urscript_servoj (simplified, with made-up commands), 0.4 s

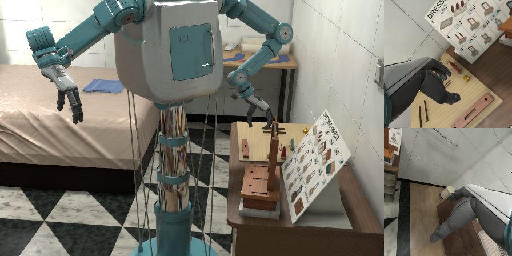R joints -43 33 72 123 76 -84 -21, 189 -540 395, -1 1 -100, 100 -1 -1, 96, tips 15 -12 123, 21 106 124, 4 106 125. L joints 42 57 -121 124 -8 -89 142, 204 305 146, 0 1 -100, -80 -60 0, 53, tips 15 -13 125, 24 -81 125, 6 -80 126. Torso joints 553. Base. Camera 1310 -1065 832, -69 62 -38, 66 75 1
right: servoj([-0.7460, 0.5704, 1.2489, 2.1491, 1.3236, -1.4618, -0.3735])
right: rq_move(0)
right: set_thumb([0.015, -0.012, 0.123])
right: set_index([0.021, 0.106, 0.124])
right: set_middle([0.004, 0.106, 0.125])
left: servoj([0.7337, 0.9890, -2.1063, 2.1595, -0.1431, -1.5455, 2.4825])
left: rq_move(115)
left: set_thumb([0.015, -0.013, 0.125])
left: set_index([0.024, -0.081, 0.125])
left: set_middle([0.006, -0.080, 0.126])
set_torso([0.553])
set_base([0.000, 0.000, 0.0000])

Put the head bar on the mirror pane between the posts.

right: servoj([-0.7460, 0.5726, 1.2498, 2.1497, 1.3240, -1.4630, -0.3712])
left: servoj([0.4547, 0.8588, -2.0323, 1.9208, -0.2372, -1.5523, 2.6741])
set_torso([0.552])
set_base([0.000, 0.000, -0.0001])
